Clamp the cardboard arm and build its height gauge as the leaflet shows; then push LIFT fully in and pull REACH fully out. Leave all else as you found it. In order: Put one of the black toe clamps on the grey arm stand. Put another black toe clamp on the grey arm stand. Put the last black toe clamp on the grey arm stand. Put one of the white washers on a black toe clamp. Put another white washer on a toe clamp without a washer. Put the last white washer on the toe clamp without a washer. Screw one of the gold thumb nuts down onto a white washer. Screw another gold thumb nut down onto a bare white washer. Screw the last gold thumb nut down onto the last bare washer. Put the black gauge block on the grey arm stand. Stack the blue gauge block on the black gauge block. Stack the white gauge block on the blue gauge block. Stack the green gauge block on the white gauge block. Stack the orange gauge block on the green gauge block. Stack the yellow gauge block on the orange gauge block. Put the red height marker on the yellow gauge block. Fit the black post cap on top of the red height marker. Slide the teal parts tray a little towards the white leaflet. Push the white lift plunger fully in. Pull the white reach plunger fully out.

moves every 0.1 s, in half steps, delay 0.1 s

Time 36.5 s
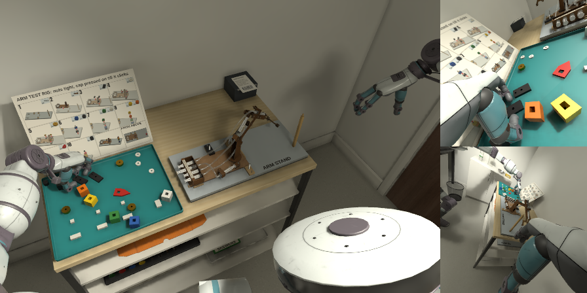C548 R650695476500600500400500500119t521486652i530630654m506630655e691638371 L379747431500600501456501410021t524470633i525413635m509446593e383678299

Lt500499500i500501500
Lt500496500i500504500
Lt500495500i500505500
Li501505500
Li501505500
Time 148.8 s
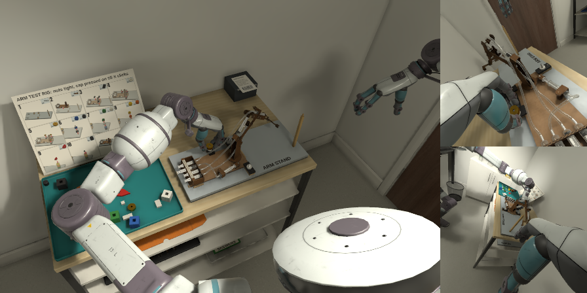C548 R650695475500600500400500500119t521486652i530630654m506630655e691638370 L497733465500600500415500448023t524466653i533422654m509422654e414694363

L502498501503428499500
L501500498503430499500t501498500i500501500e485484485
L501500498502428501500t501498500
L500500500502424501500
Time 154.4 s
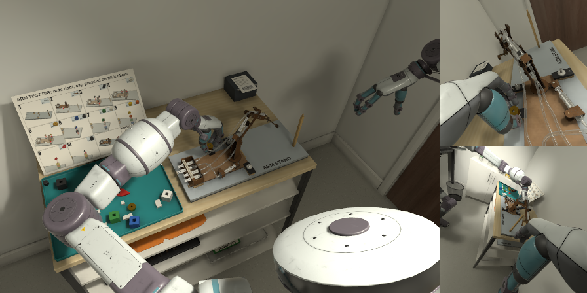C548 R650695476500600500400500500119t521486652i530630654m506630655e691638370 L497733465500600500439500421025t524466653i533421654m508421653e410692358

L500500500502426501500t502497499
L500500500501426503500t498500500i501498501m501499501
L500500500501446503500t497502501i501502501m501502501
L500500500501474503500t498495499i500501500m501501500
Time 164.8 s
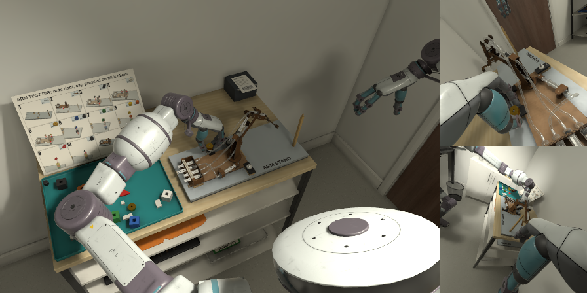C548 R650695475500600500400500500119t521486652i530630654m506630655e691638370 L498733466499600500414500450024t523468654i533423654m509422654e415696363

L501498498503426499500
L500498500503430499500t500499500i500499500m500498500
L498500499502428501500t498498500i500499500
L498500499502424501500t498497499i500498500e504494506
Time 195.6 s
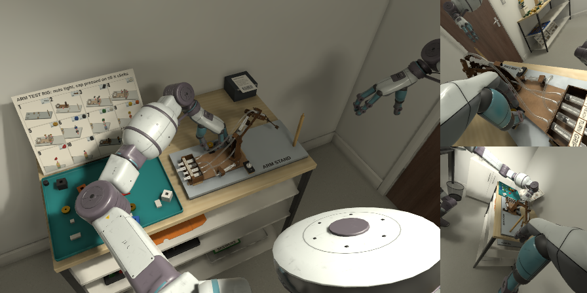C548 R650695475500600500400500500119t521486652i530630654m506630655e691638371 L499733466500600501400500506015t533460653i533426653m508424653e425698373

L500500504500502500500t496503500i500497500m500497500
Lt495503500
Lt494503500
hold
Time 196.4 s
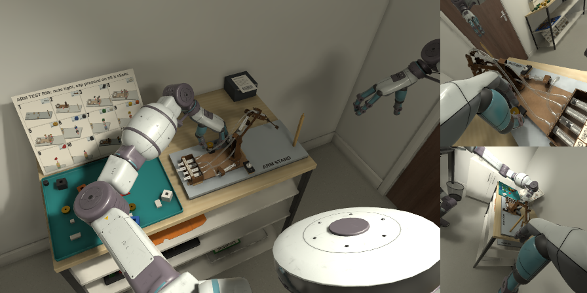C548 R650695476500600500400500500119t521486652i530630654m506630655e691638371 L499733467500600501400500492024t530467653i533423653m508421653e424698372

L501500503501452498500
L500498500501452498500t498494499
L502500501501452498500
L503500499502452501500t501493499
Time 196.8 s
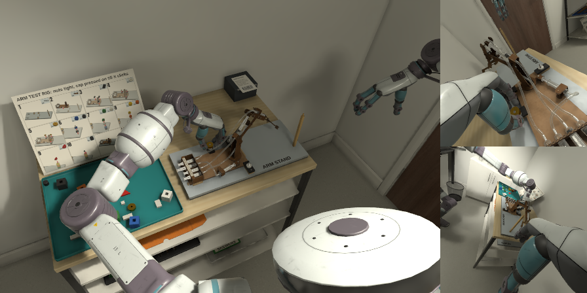C548 R650695476500600500400500500119t521486652i530630654m506630655e691638371 L498733468500600500410501457025t527467653i533423653m508421653e417697366

L503500499502452501500t502491499
L504500500501454498500t504491499e482488482
L502500501501454498500t495498500i501495502m501497501
L502500501502452501500t494495499i501498501m501500501
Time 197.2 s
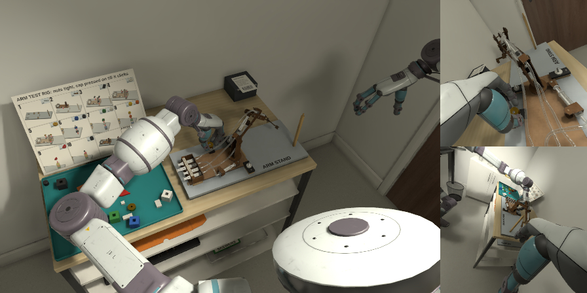C548 R650695475500600500400500500119t521486652i530630654m506630655e691638371 L498733468501600500431501428023t528466653i533423653m508421653e412696361

L502500501502462501500t496487497i500502500m501504499
L499500502502482501500t500476493i499509497m500510497
Lt502469490i498512496m499511495
Lt502471490
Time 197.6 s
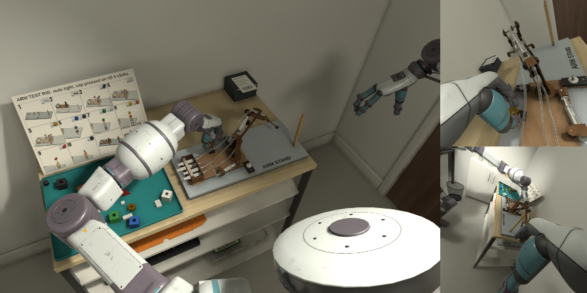C548 R650695475500600500400500500119t521486652i530630654m506630655e691638370 L498733467501600501448501414018t523464653i533426652m509424653e411695359

Lt502471490i499508498m499511496
hold
L502500505500510500500
L503500503500528500500
L503500503499542502500
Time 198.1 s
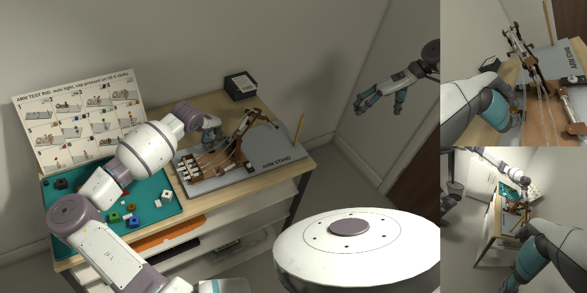C548 R650695475500600500400500500119t521486652i530630654m506630655e691638371 L498733468501600501446501416016t523463653i533428653m508425653e410695359

L503500503499546502500t500471490m500509496
L503500503500546500500e515502517
L503500503500546500500
L503500503500546500500t495473490i499507497m500506497
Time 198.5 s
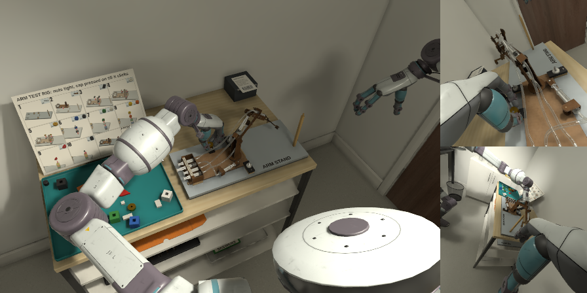C548 R650695475500600500400500500119t521486652i530630654m506630655e691638371 L498733467500600501423501437015t527462653i533427653m508427652e412696361

L504500506498548499500t493475491
L504500506498548499500
L505500504500548500500t491476492
L505500504500548500500t490476491e534496533
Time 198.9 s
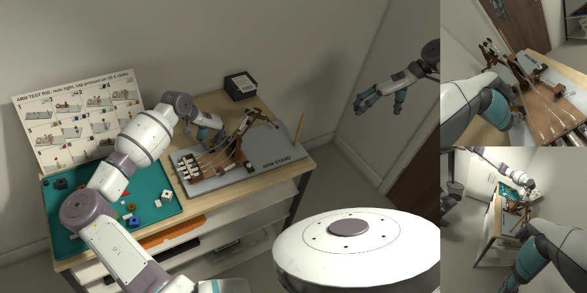C548 R650695475500600500400500500119t521486652i530630654m506630655e691638370 L498733468500600501406501466013t530461653i533428652m508427652e417697366

L505500504500548500500t489476491
L507500505500548500500
L506500502500548500500
L507498503500538500500t487476491m501508497
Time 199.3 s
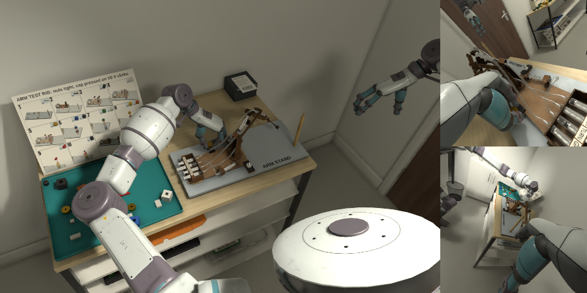C548 R650695475500600500400500500119t521486652i530630654m506630655e691638371 L498733468501600501400501499012t530460653i533428652m507426652e424697372

Lt495473491i499508498m501509497
hold
hold
L504500500
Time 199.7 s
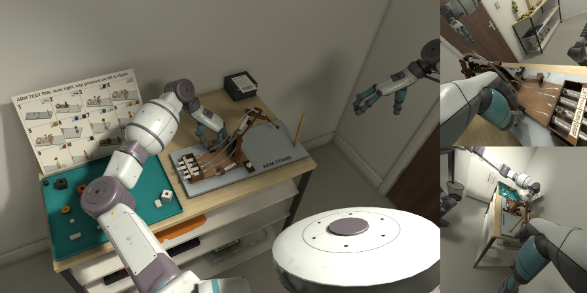C548 R650695476500600500400500500119t521486652i530630654m506630655e691638371 L498733468501600501401500514012t532459653i533428653m508426653e428697376

Lt496478492i499507498m500508497
Lt494489496i499500499m500502499
Lt492502500i500493501m501495501
Lt491507501i500491502m501492502
Lt489507500i501491502m501491502
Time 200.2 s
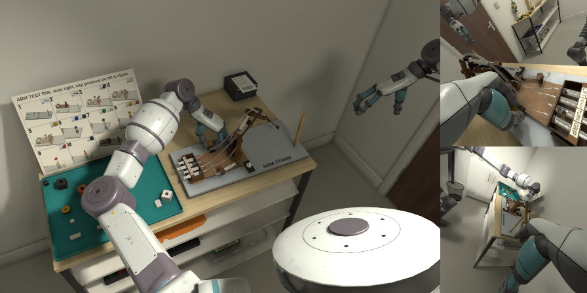C548 R650695476500600500400500500119t521486652i530630654m506630655e691638370 L498733468500600501401500514017t532461653i533424653m509424653e428697376

Lt488505500i501495501
Lt489501499i500499500m500499500
hold
L500500500500502500500
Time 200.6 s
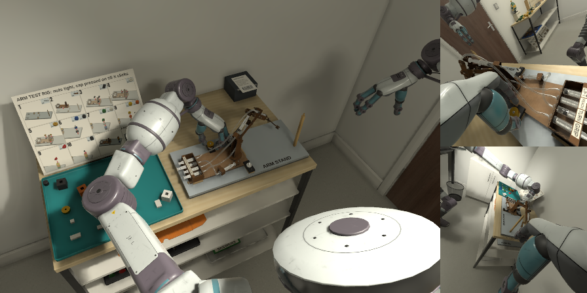C548 R650695476500600500400500500119t521486652i530630654m506630655e691638370 L499733468501600501401500515030t518468653i534418655m509417655e429697376

Lt499498500
Lt501498500
hold
Lt502498500
L501500503500490500500t503497500
L504500506500472500500t504497500
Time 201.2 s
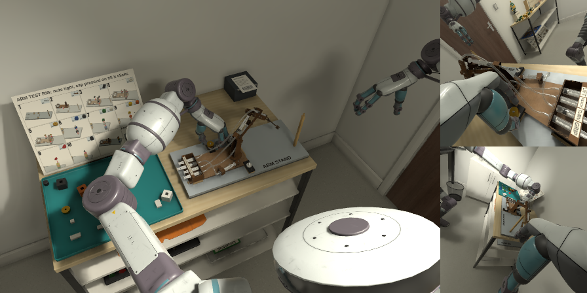C548 R650695476500600500400500500119t521486652i530630654m506630655e691638370 L499733468500600501401500515029t518468653i533418655m509418654e429697376

L502500505500458500500e469500474
L502500501500454500500t503496499
L501500498501454498500t503496499
L501500498501454498500e464498468
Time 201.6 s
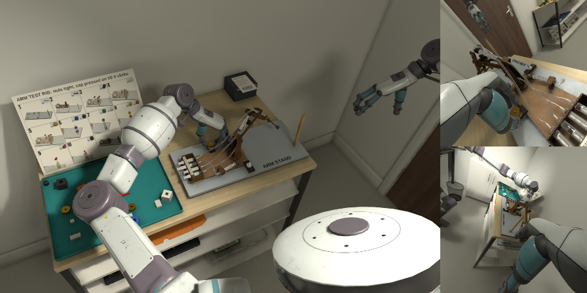C548 R650695476500600500400500500119t521486652i530630654m506630655e691638371 L499733469500600501401500484029t520468653i533418655m509418654e424697372

L501500498501454498500t503495499
L503500499501454498500t504495499
L502500496501454498500t503498500
L503500497503454499500t503493499i500503499m500503499e475488477
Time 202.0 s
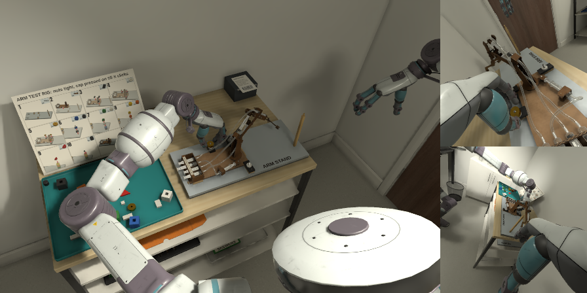C548 R650695476500600500400500500119t521486652i530630654m506630655e691638371 L499733469500600500412500452029t520468653i533418655m509418654e417696365

L503500499502464501500t502485497i499507498m500506498
Lt502476493i499511497m499510496
L502500501501496498500t504469490i499512497m499511496
hold
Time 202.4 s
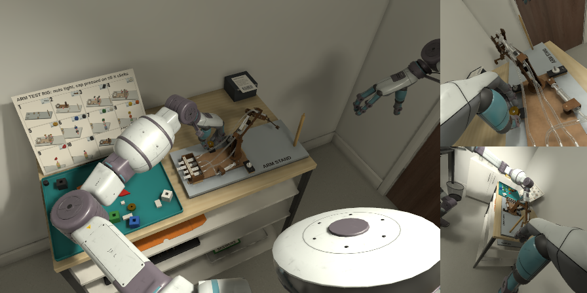C548 R650695475500600500400500500119t521486652i530630654m506630655e691638371 L498733469500600501424500435018t520464653i533425653m509425652e413695362

Lt504471490i499509497m500507498
Li498510497
L507500503500510500500
L507500503500530500500i498509497
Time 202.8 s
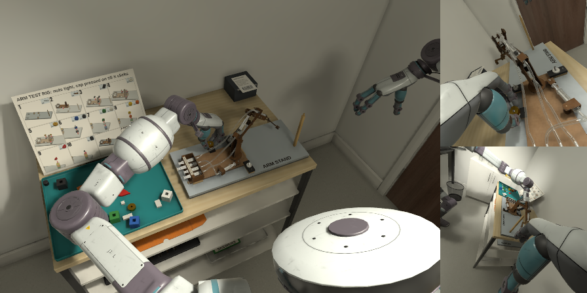C548 R650695475500600500400500500119t521486652i530630654m506630655e691638371 L498733469501600501424501435016t521463653i533426653m509426652e413695361

L507500503500542500500
L507500503500546500500t502471490
L508500501500548500500t500472490m500505498
L508500501500548500500e532500533
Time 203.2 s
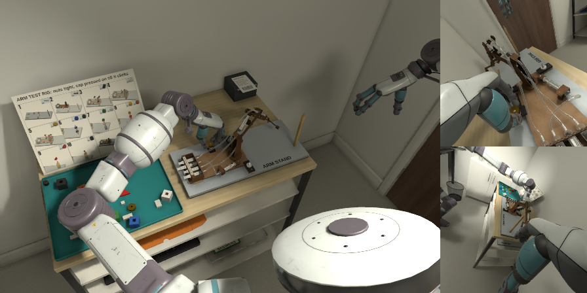C548 R650695476500600500400500500119t521486652i530630654m506630655e691638371 L498733469500600501408501460016t526463653i533425653m508428652e416696365

L509500499500548500500t495473490m500503498e535496536
L509500499500550500500
L509500499500550500500t491473490i499511496
L507500503500548500500
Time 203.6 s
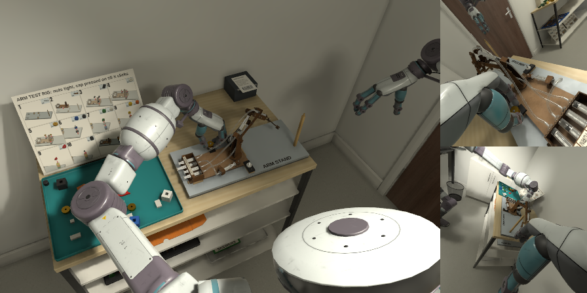C548 R650695475500600500400500500119t521486652i530630654m506630655e691638371 L498733469501600502400501494015t529462653i533425653m508427651e423697371

L507498503499538502500
L507498503497520501500t489474491m500506498
Lt496472490i498510497m500509497
L506498502500504500500
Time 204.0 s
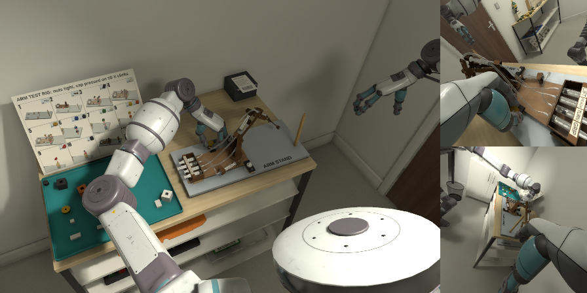C548 R650695476500600500400500500119t521486652i530630654m506630655e691638371 L498733469501600501401501514014t530461652i533427653m508426652e429697376

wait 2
Lt496476492i499509497m500507497
Lt494488497i499502500m501501500
Lt492501500i500494501m501494502
Lt491506500i500492501m501491502
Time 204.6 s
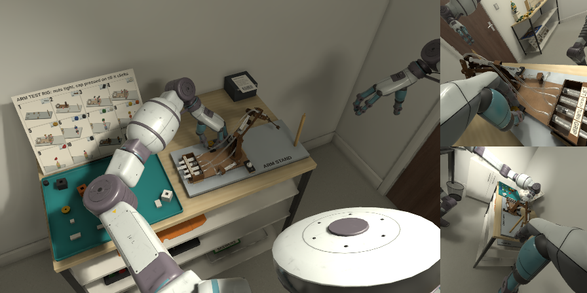C548 R650695476500600500400500500119t521486652i530630654m506630655e691638370 L499733469501600501401500515014t532461653i533426654m508426652e429697377

Lt489505500i501492501m501491502
Lt489503500
Lt492501500i500499500m500499500
Lt495499500m500501500
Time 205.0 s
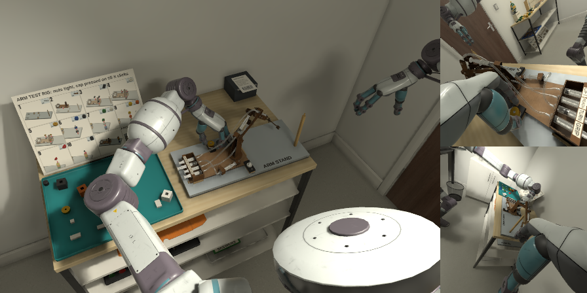C548 R650695476500600500400500500119t521486652i530630654m506630655e691638370 L499732469501600501401500516030t521468653i534418655m509417654e430696377

hold
hold
Lt500498499
L502494501t501497499
L504482502t502497499
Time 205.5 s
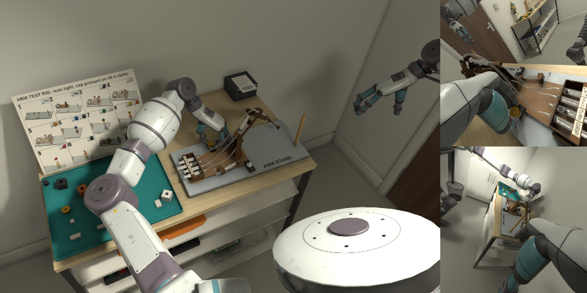C548 R650695476500600500400500500119t521486652i530630654m506630655e691638370 L499732469501600501401500516029t517467653i534418654m509418654e430696377

L506472502t503497500
L506468500t503497500e502480505
L495470502t502504500i500496500m500496500e497480501
L472470504500498500500t501508500i500494500m500493500e491482496
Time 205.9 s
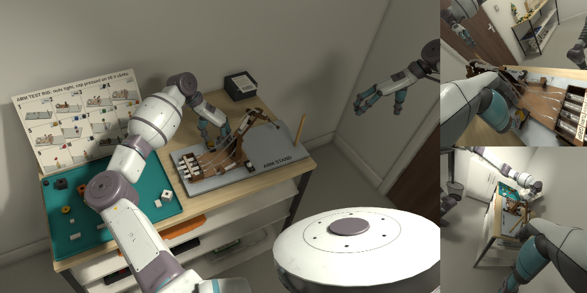C548 R650695476500600500400500500119t521486652i530630654m506630655e691638370 L500726469501600501401500516026t520464653i534418654m509418654e430694378

L451476493498496499500i500494500m500494500e475490481
L435480473500496500500e456496465
L428488453500496500500e440500447
L423494440500494500500e430500434
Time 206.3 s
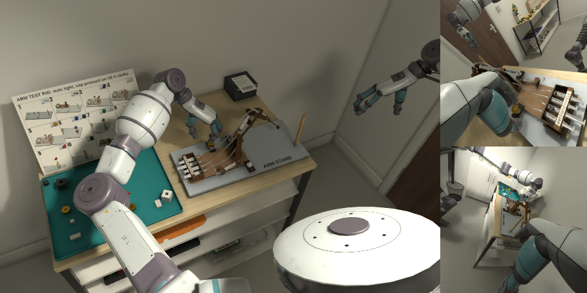C548 R650695476500600500400500500119t521486652i530630654m506630655e691638370 L489721466501600501401500513040t521472653i534412654m509412654e425691374

L424498432498494499500e430504428
L428502429498494499500e433504422
L430504428498494499500e436502419
L432506424498494499500e439500417
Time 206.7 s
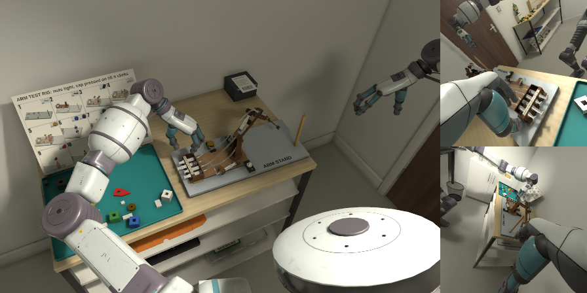C548 R650695476500600500400500500119t521486652i530630654m506630655e691638370 L473722451500600501400500509040t521472653i534412654m509412654e409692358

L433508422498494499500e443498414
L434510423498494499500e448496411
L434508423498494499500e452490411
L435510421498496499500
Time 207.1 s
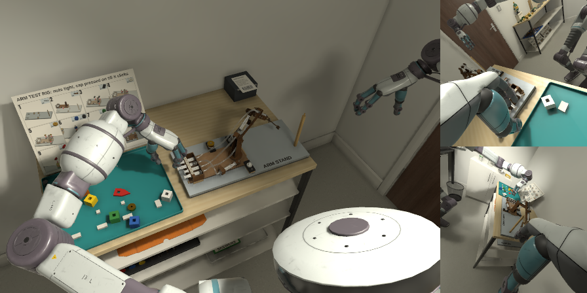C548 R650695476500600500400500500119t521486652i530630654m506630655e691638370 L458723434501600501400501504040t521472653i534412654m509412654e397691339

L437512422500496500500
L442512426498494499500
L448510433498494499500
L453508442498496499500
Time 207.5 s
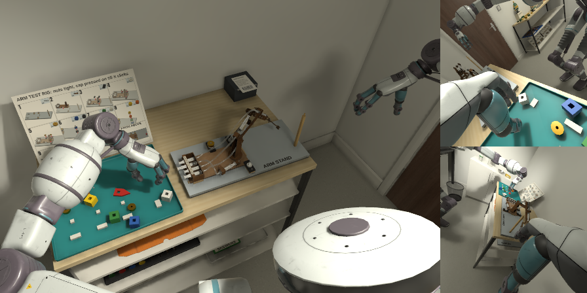C548 R650695475500600500400500500119t521486652i530630654m506630655e691638370 L445726417501600502400501500040t521472653i534412654m509412654e388688318

L462508450498496499500
L467508458
L473506465
L478504474500498500500
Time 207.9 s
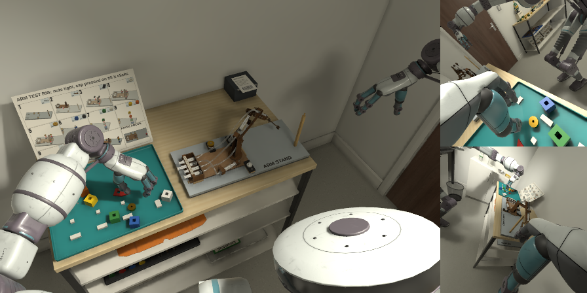C548 R650695475500600500400500500119t521486652i530630654m506630655e691638370 L436727407501600501400501497040t521472653i534412654m509412654e384685304

L484504481
L491504485
L493502491
hold
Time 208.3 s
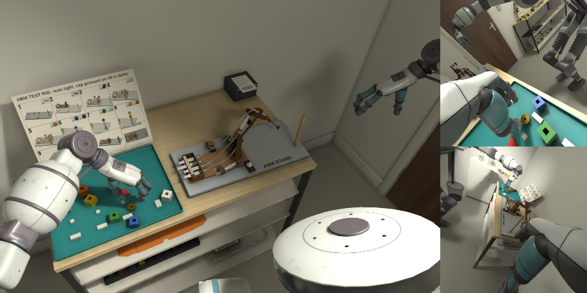C548 R650695475500600500400500500119t521486652i530630654m506630655e691638370 L433728403501600502400501496040t521472653i534412654m509412654e383683298

L498500499
hold
hold
hold
L498516499
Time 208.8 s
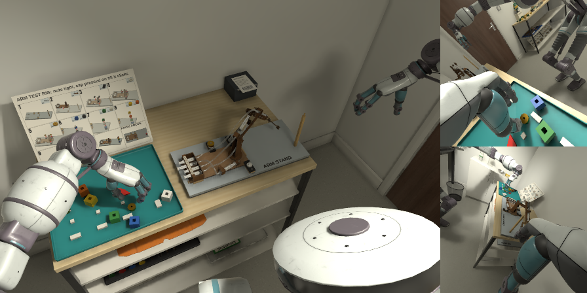C548 R650695476500600500400500500119t521486652i530630654m506630655e691638370 L433728402501600501400501496040t521472653i534412654m509412654e383682297

L496532498
L498542499
L501542498
L500538500
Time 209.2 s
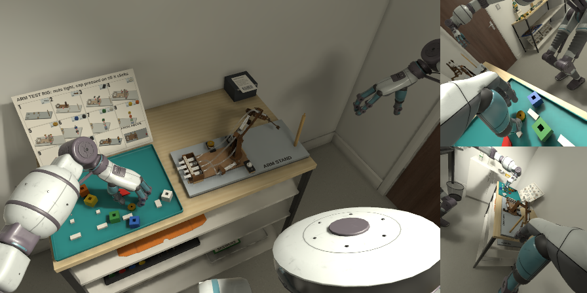C548 R650695476500600500400500500119t521486652i530630654m506630655e691638370 L433735402501600501400501496040t521472653i534412654m509412654e383683297

L500532500
L500524500
L500516500
hold
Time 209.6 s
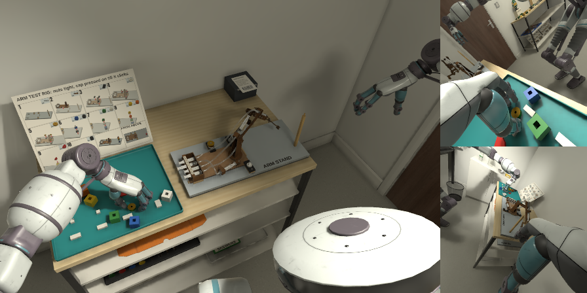C548 R650695476500600500400500500119t521486652i530630654m506630655e691638370 L433742402501600501400501496040t521472653i534412654m509412654e383685297

L500502500
Lt500498500i500501500m500502500
Lt500495500i500505500m500505500
hold
Li500505500m500505500
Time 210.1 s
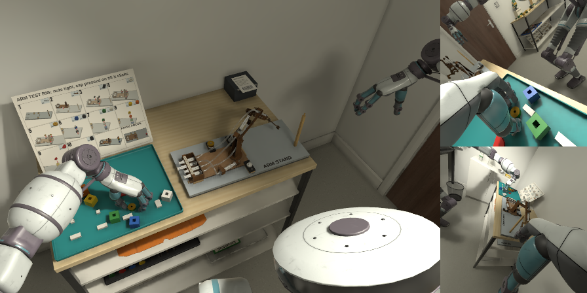C548 R650695476500600500400500500119t521486652i530630654m506630655e691638370 L433742402501600501400501496037t521471653i534413654m509414654e383685297

Lt500496500i500505500m500505500
Li500505500m500505500
Lt500496500i500505500m500505500
Lt500496500i500505500m500505500
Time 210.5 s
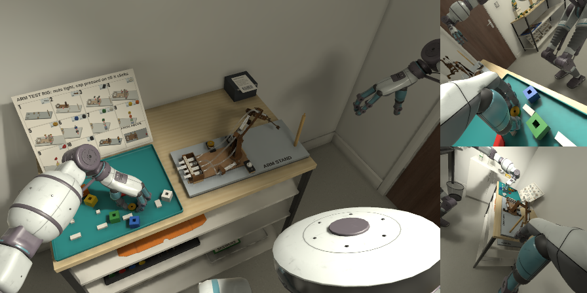C548 R650695476500600500400500500119t521486652i530630654m506630655e691638371 L432742402501600501400501496027t521467653i534420655m509420654e383685297

Lt500496500i500505500m500505500
Lt501500500i500505500m500505500
Li500500499m500505500
Li500499500m500505500
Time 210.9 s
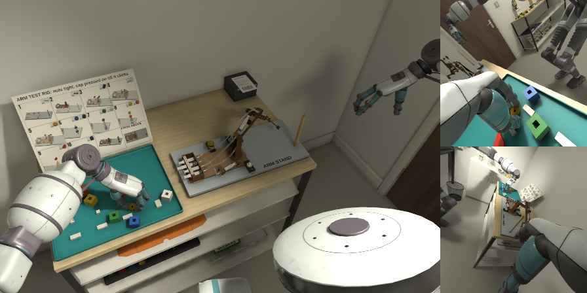C548 R650695476500600500400500500119t521486652i530630654m506630655e691638370 L433742402501600501400501496020t521466653i534424655m509426655e383685297

Lt500498500i500502500m500501500
Lt501491498i499506499m500502498
Lt501486497i499508498m499504497
Lt501486497m499505497
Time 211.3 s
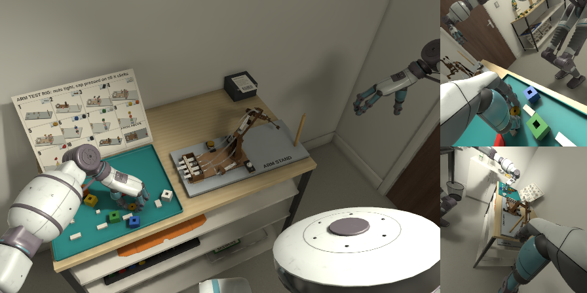C548 R650695476500600500400500500119t521486652i530630654m506630655e691638370 L433742402501600501400501496019t521466653i534425655m509428655e383685297

Lt501486497i499507498m500505498
Lt501487497m500505498
L500500500
L500494500
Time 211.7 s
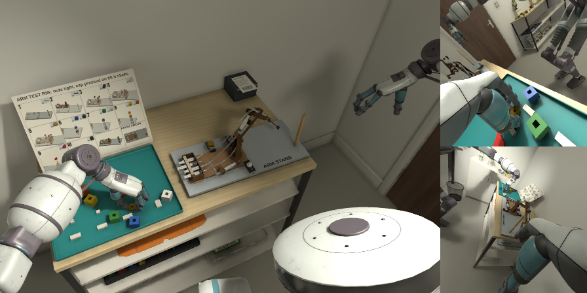C548 R650695476500600500400500500119t521486652i530630654m506630655e691638371 L432742402501600501400501496017t521464653i534425655m509429654e383685297

L500488500
L500484500
L500480500
L500468500t502486497i498508498e499488502
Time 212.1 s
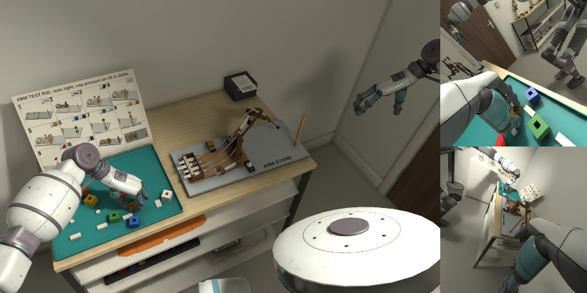C548 R650695476500600500400500500119t521486652i530630654m506630655e691638370 L432740402501600501400501496017t521464653i534425655m509429654e383684297

L500458500
L500452500
L500458500t502486496i498509497m500506498
L500474500t502485496i498510497
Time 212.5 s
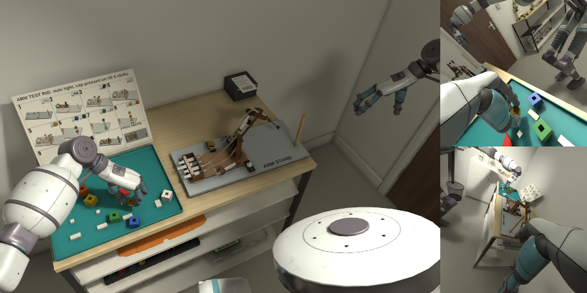C548 R650695476500600500400500500119t521486652i530630654m506630655e691638371 L433732402501600502400501496017t521464653i534425655m509429654e383682297

hold
hold
hold
L520496519499494502500t502484496i498511496m499507497
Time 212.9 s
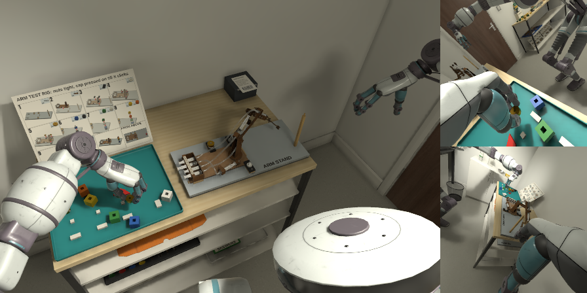C548 R650695476500600500400500500119t521486652i530630654m506630655e691638371 L432728402501600501400501496016t521464653i534425655m509429654e383682297

L542490539497486501500
L561486556498482499500t502483495
L571484564500478500500
L578484569500478500500e515512564
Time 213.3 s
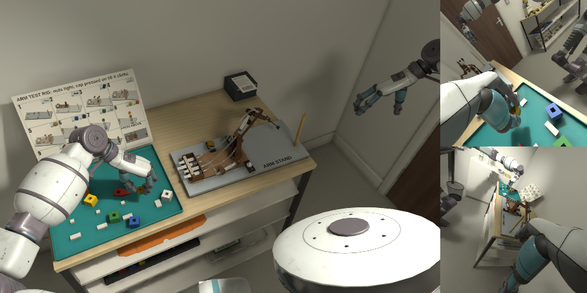C548 R650695476500600500400500500119t521486652i530630654m506630655e691638370 L442726411500600500401500486016t521464653i534426655m508429654e384685304

L578482567501478498500
L578482569501476498500
L578484569501476498500
L578484569501476498500
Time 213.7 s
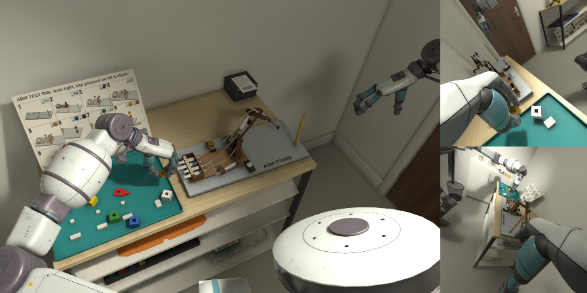C548 R650695475500600500400500500119t521486652i530630654m506630655e691638371 L460722426501600499405501469016t521464653i534425655m508429654e388688320

L578484569503476499500e528504568
L578486569503476499500e532500569
L578488569503478499500e536500571
L578490569501478498500
